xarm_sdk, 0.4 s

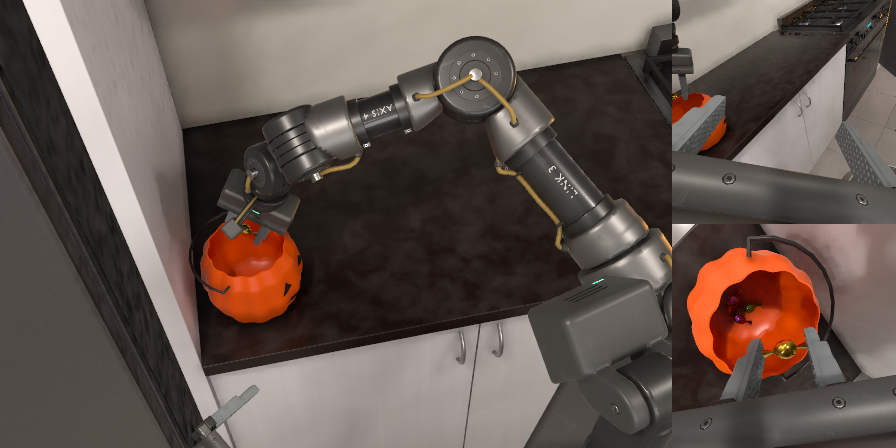R 685 -167 182, 42 6 -91, 86 30 42, 40. L 391 106 272, -4 -96 -29, -89 16 -42, 110. Camera 52 378 1160, 40 -50 -77, -82 -57 -7
right.set_servo_cartesian([684.8, -166.8, 182.3, 155.3, 3.9, 107.2])
right.set_gripper_position(311)
left.set_servo_cartesian([391.0, 106.0, 271.6, -124.8, -59.1, -151.4])
left.set_gripper_position(850)

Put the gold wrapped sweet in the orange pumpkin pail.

right.set_servo_cartesian([686.4, -165.8, 113.0, 169.0, 2.1, 108.5])
right.set_gripper_position(282)
left.set_servo_cartesian([391.4, 105.9, 271.4, -124.8, -59.2, -151.4])
